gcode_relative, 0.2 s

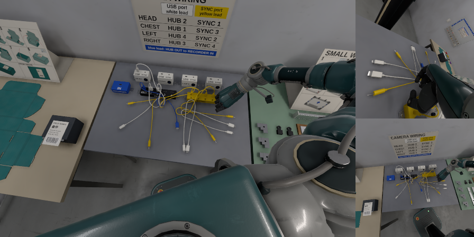R 390 -336 80, 24 10 -97, -34 94 1, 11, tips 18 28 106, 18 66 108, 7 43 74, -10 40 66, -22 39 59. Base. Head -18 65. Camera 109 -25 741, 39 -13 -91, -31 -95 0

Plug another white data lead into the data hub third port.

G91 G1 X-10.0 Y-0.9 Z-3.3 A-2.3 B5.8 C4.8 S11.7
